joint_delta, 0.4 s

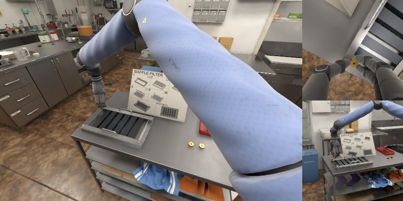R joints 117 -15 -144 64 -40 47 -1, 909 197 92, 0 -1 -100, -100 1 0, 15, tips 0 -18 176, 15 17 177, -15 21 178. Torso joints 652. Head -9 35. Camera 145 -14 634, 80 -12 -58, -15 -99 0

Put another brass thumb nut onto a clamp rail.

R554472460581634494160486t500509497i500496498m500490497
